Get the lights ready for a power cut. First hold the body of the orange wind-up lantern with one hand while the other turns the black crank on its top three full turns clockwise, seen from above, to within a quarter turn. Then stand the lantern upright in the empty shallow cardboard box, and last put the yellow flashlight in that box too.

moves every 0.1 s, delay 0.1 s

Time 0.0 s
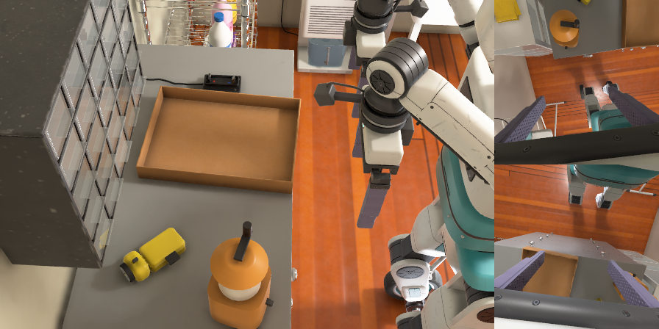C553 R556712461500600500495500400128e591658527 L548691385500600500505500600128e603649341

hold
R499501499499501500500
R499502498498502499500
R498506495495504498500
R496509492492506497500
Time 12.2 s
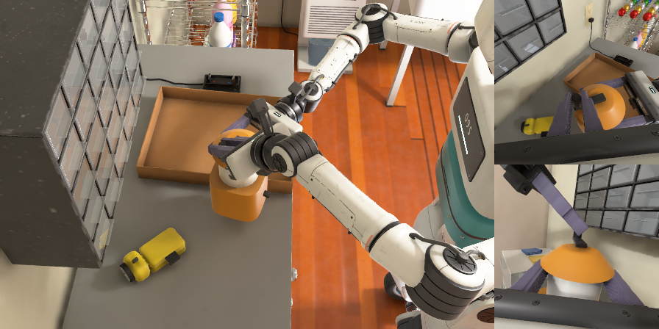C553 R489741436432500427427500568089e580736545 L483726438449565557574499567017e566683345

L493499539
L505498537
L516498532
L528498524
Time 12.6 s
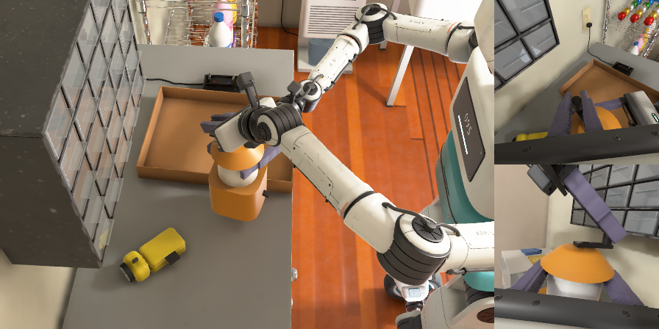C553 R489741436432500427427500568089e580736545 L482726454449565557574500567017e562682357

L536499514
L540499501
L539500488e517481479
L534500476
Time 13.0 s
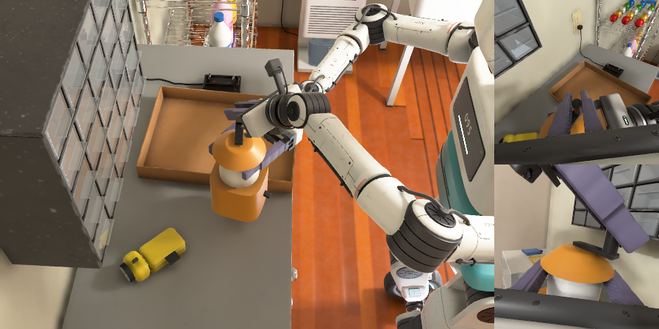C553 R490741435432500426426500568089e580736545 L497726458448564557574500567017e568674352

L529500468
L518500463
L509500462
L496500464
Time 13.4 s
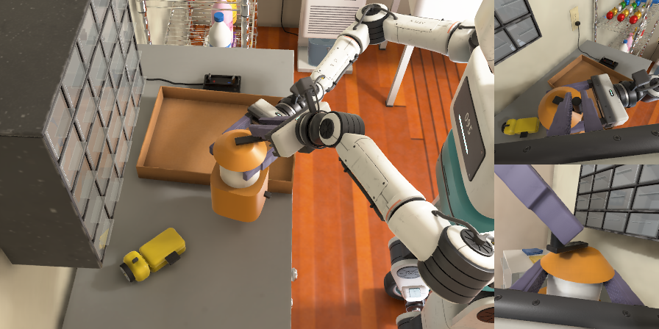C553 R490741435433500426426499567089e580736545 L506726444448564557574500567017e576675337

L485500467
L474500475e500511492
L466499486
L462499499
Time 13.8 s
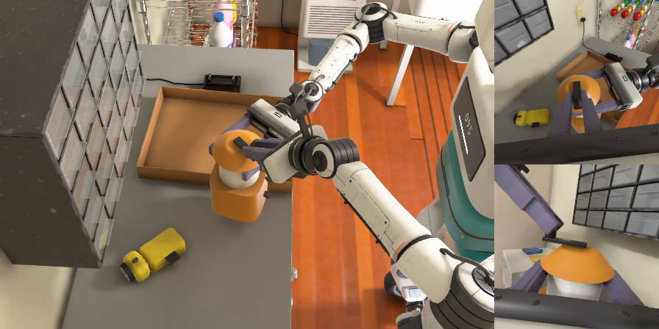C553 R489741435432500427427500568089e580736545 L499726432449564557574499567017e576680332

L461499511
L466499523
L473499532
L484499538
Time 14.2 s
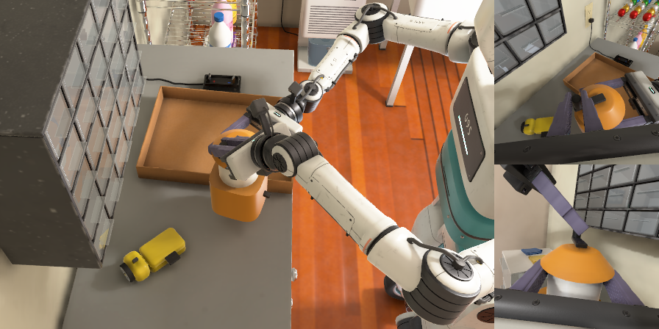C553 R489741436432500427427500568089e580736545 L483726438449565557574500567017e566684345

L494499540
L506498537
L517499532
L528499523
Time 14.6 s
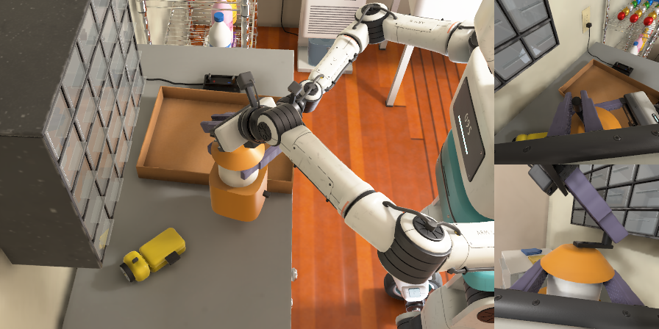C553 R489741436432500427427500568089e580736545 L482726454449565557574500567017e563681357

L535499514
L539499500
L539500488
L535500476
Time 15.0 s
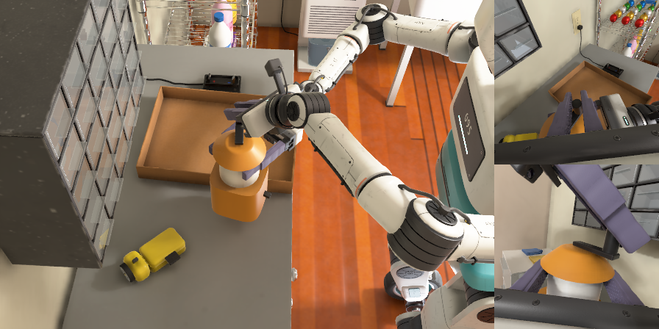C553 R490741435432500426426500568089e580736545 L497726458448564557574500567017e568674352

L529500468
L518500463
L509500462e516505467
L497500464
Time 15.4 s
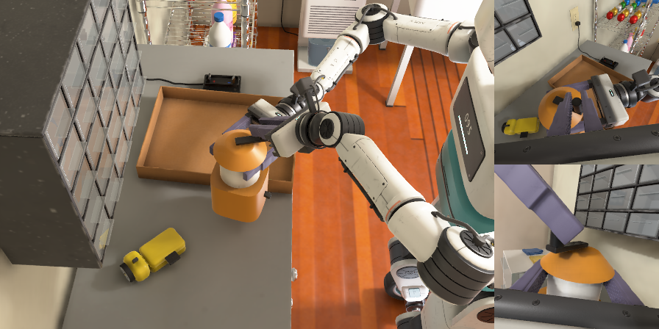C553 R490741435433500426426499567089e580736545 L506726444448563557574500567017e576675337

L486500467
L474500476
L465500485
L461499499
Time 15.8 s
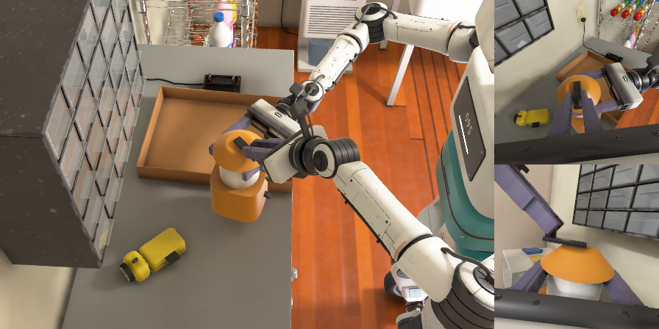C553 R489741435432500427427500568089e580735545 L499726432449564557574499567018e575681332

L462499511
L466499523
L472499532
L483499538
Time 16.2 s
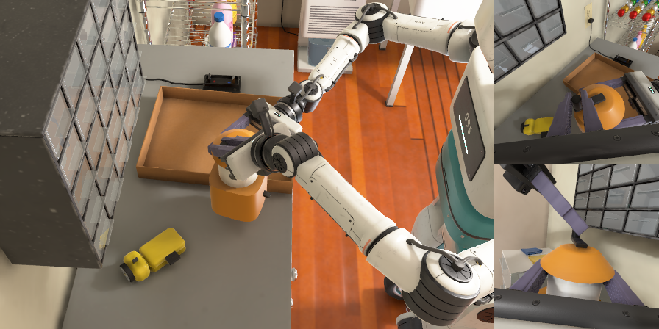C553 R489741436432500427427500568089e580736545 L483726438449565557574499567017e566684345

L494499539
L507498537
L517498532
L528499523
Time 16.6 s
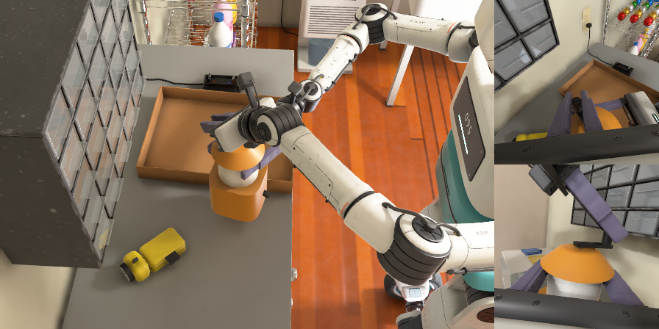C553 R489741436432500427427500568089e580736545 L482726454449565557574500567017e562682357

L534499512
L531499503
L523499498
L512500497
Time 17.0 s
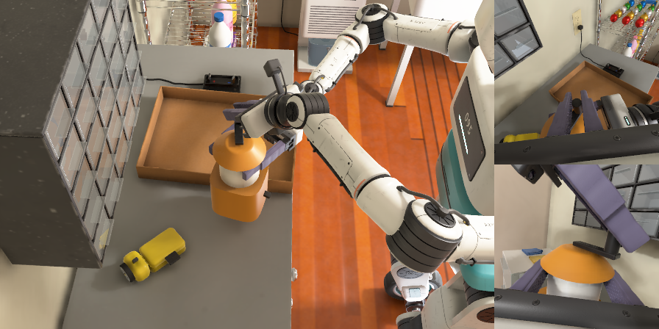C553 R490741435432500426426500568089e580736545 L494725459448564557574500567017e566676354

hold
L501500500
hold
hold
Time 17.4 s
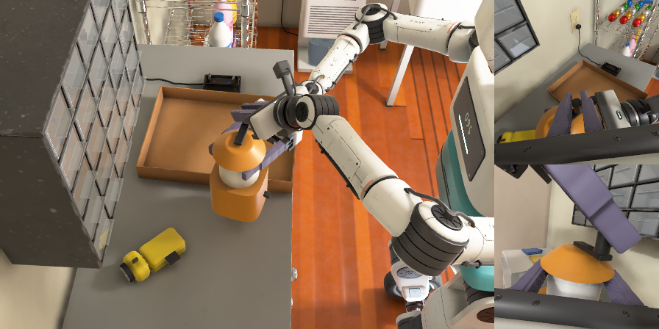C553 R489741435432500426426500568089e580736545 L496726458448564557574500567017e566676354

hold
hold
L502499500
hold
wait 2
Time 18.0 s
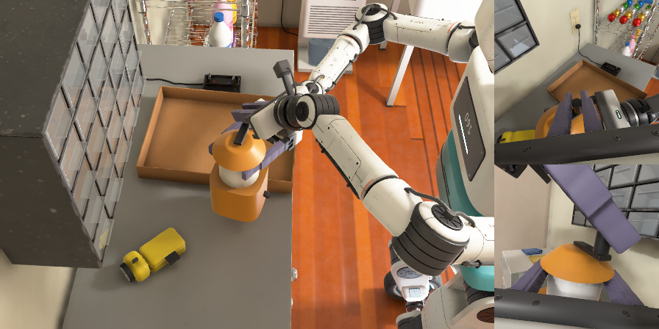C553 R489741435432500426426500568089e580736545 L496726458449564557574500567017e566675354

L501499500500500500525
hold
hold
hold
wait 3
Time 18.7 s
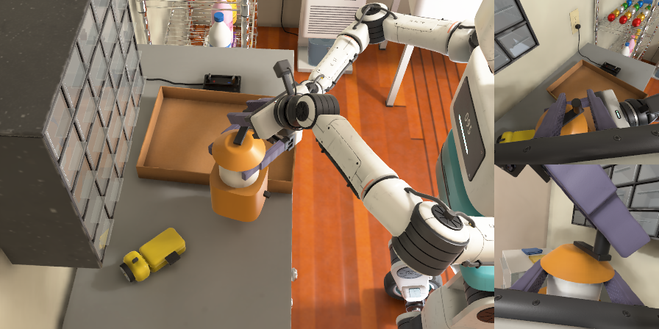C553 R489741435432500426426500568089e580736545 L496725458449564557574500567042e566675354

hold
L502497498
L505492495
R500498501 L510483489
R500498502 L517473482e516488481
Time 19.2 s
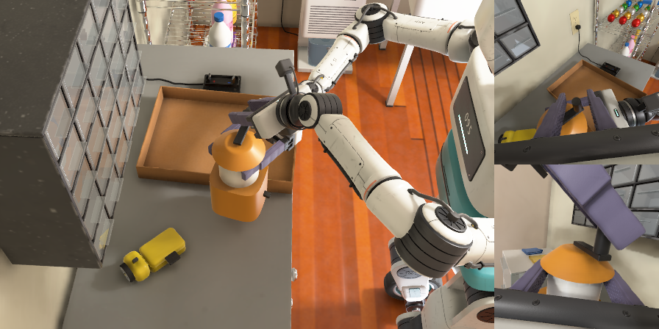C553 R489741435432500426426500568089e580736545 L498722456448564557574500567042e568674351

R496497508500501500500 L523470475500500500540
R492496518500503500500 L528473470500500500540
R485497531500505500500 L530479467500500500540
R480497542500506500500 L530484466499500499540
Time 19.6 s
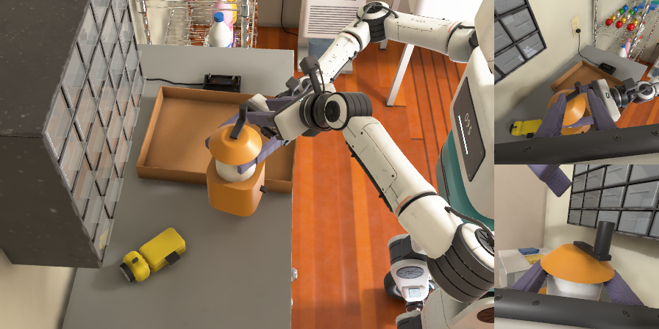C553 R485740443429500429429500571089e582736548 L510710444448564557574500567057e578670338

R476497548500506501500 L526489472499500499540
R475496550500507501500 L519493481500500499540
R475497550500508500500 L511497489500500500540e510500490
R475496550500508500500 L505498495500500500540
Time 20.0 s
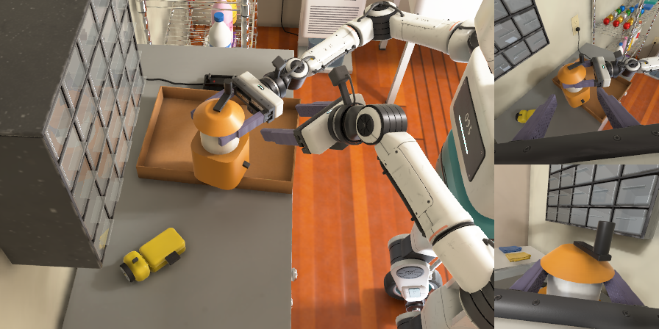C553 R474740464423500436436500577089e587738551 L518707435448564557574500568103e586671329

R476497550500507500500 L501499499500500499524
R476498550500507500500
R475497550500507501500
R475496550500508501500
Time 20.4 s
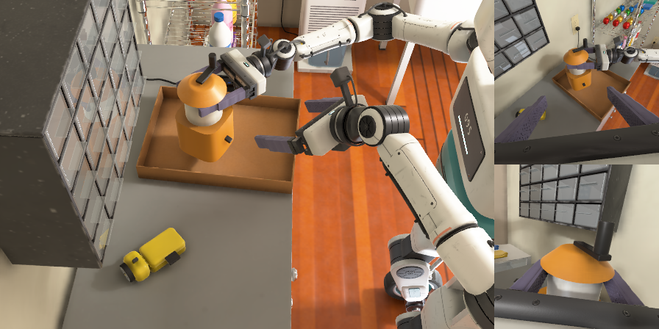C553 R463740486417500444444500583089e589741551 L518707434449564557574499568122e586671329

R477498548500508500500
R479502545500507500500
R483511536500505500500
R488521524500504500500
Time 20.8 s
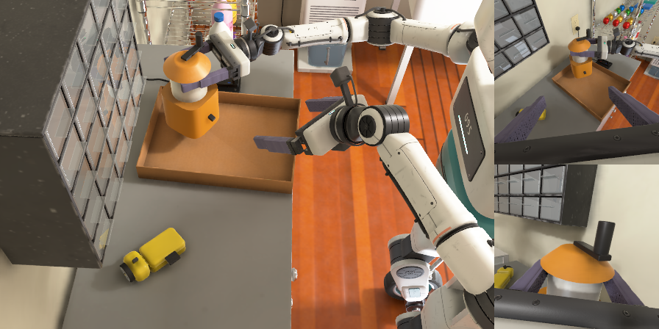C553 R453743505412500452452500588089e587744548 L518707434449564557574499568127e586671329

R494527512
R498526504
R500519501
R501509499
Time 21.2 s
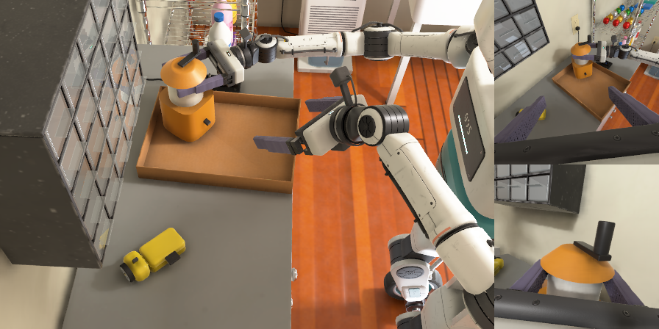C553 R451755509411499454454500589089e587752542 L518707434449564557574499568127e586671329

R501505499500500500540
R501508499
R501509499
L500501500
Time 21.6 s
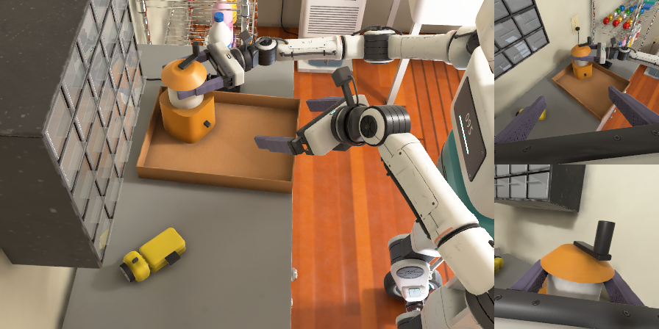C553 R451755509411499454454500589094e586752541 L518707434448564557574499568127e586671329

hold
hold
hold
hold
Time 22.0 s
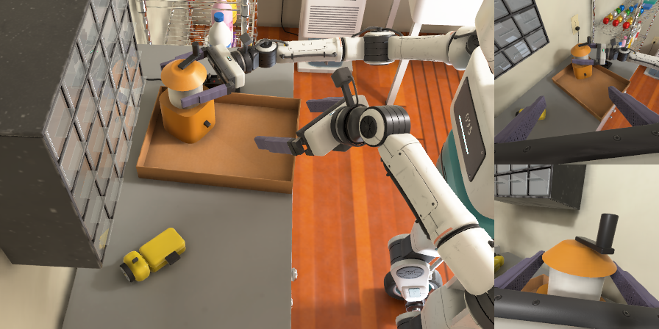C553 R452757508411499454454500589128e587753541 L519707434448564557574499568127e586671329

hold
R500501500
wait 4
R500501500 L499500500
hold
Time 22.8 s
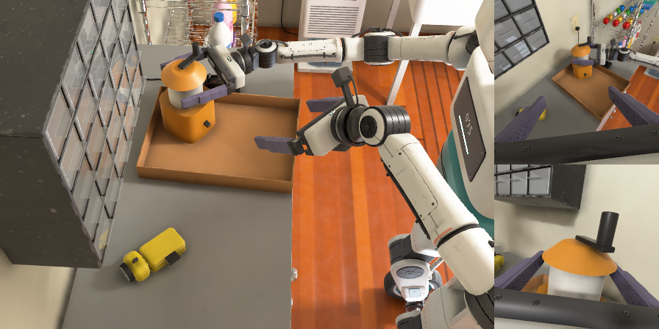C553 R452757509411499454454500589128e587753541 L518707434448564557574499568127e586671329

hold
hold
R506500503
R513500507
R525500513
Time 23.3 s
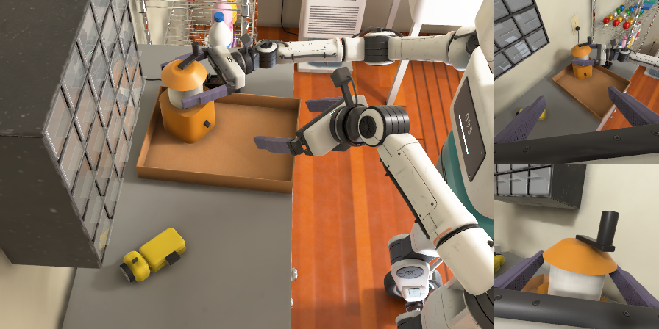C553 R453757509411500454454500589128e589754543 L518707434449564557574499568127e586671329

R535499518
R542500522
R545500521500500500460
R543500514501499499460
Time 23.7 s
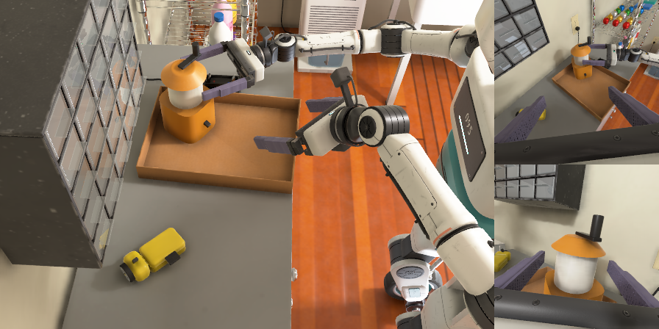C553 R469758518411500455455500589128e607754555 L518707434449564557574499568127e586671329

R537500503502498499460
R525502485503498497500
R515504468504498495500
R508505462504498494475
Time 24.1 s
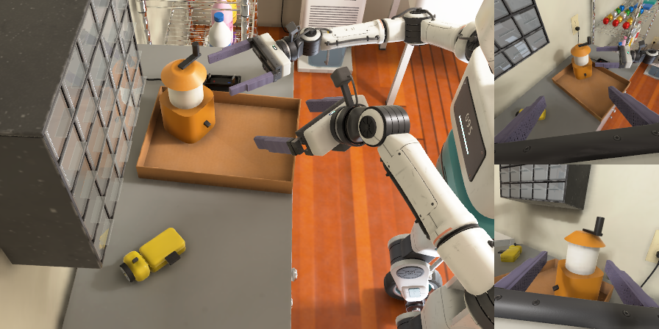C553 R483758516412505453453498588096e616748563 L518707434449564557574499568127e586671329

R505505463504498494500
R503504465504498495500
R502505465504498495500
R501507464505498494500e474467500
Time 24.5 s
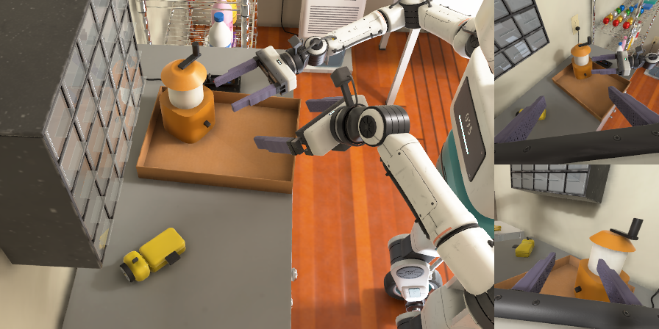C553 R485760499414514452451497587082e608735565 L518707434448564557574499568127e586671329

R500508464505498494500
R497512457506498493500
R494514451506498492500
R492515449507498492500
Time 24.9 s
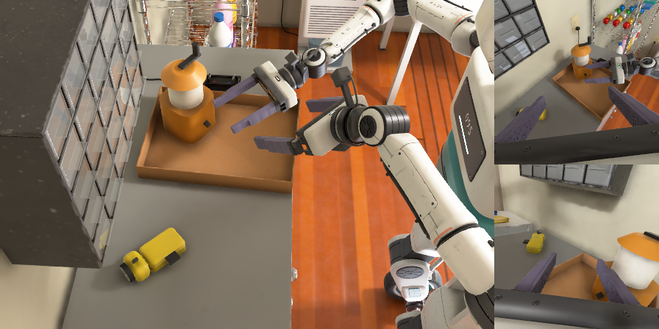C553 R484764481417526451448495585082e593724560 L518707434448564557574500568127e586671329

R492515449507497492500e457476469
R492515450507497492500e459478464
R492515450507498492500
R492514449506498492500
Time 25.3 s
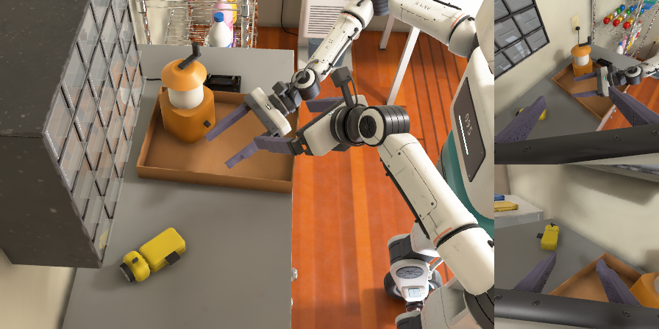C553 R480771456423542452444492582082e575714544 L518707434448564557574500568127e586671329

R492513449506498492500
R493512453506498492500
R494510460505498493500
R496507472504499496500
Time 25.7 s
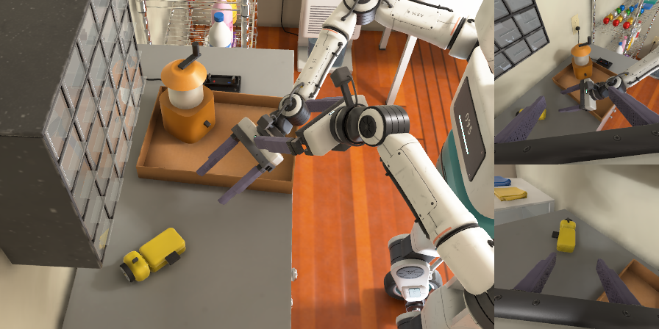C553 R478776438429553453441491580082e563704521 L518707434448564557574499568127e586671329

R498505483502500498500
R500503493501500498500
R500500498
hold
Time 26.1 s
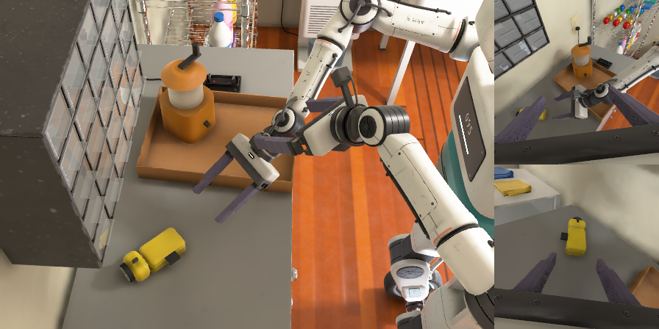C553 R477778432431557455440491580082e562702515 L518707434448564557574499568127e586671329

hold
R496505498499499500500
R490510495
R482518490499498498500
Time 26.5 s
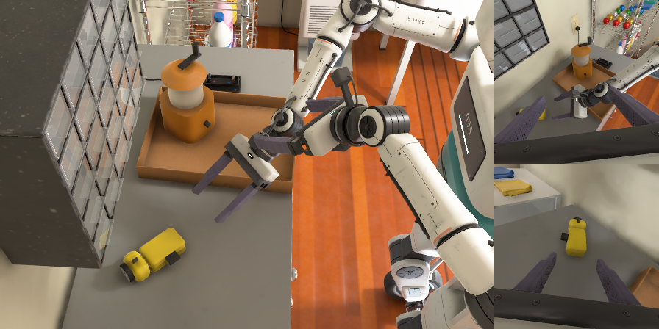C553 R476779431432557454439492579082e561704513 L518707434448564557574499568127e586671329

R475525486498497497500
R472528483498497498500
R472527482498498499500
R477519484
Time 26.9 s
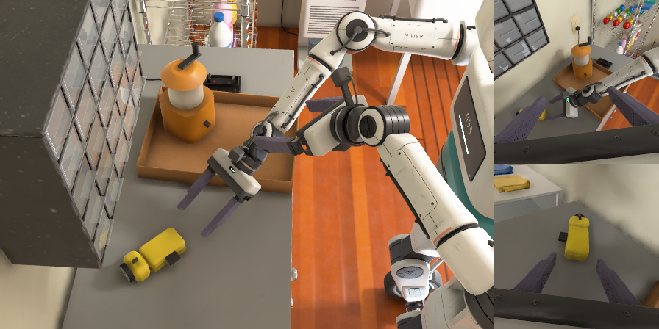C553 R465790425436558450436496577082e559712493 L518707434448564557574499568127e586671329

R484511486499499501500
R487509490500500501460
R491509494501501500460
R494506496500501500460
